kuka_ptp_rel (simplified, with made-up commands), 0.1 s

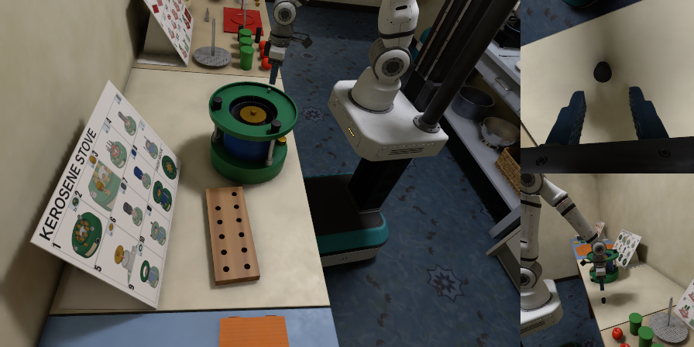R joints 18 12 135 1 33 5, 396 -108 113, 0 1 -100, 40 92 1, 42. Torso joints 474. Base. Camera 755 846 722, -25 -63 -73, -96 23 13

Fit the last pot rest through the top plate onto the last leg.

PTP_REL {A1 0.27, A2 1.68, A3 0.27, A4 0.05, A5 -1.95, A6 -0.32}
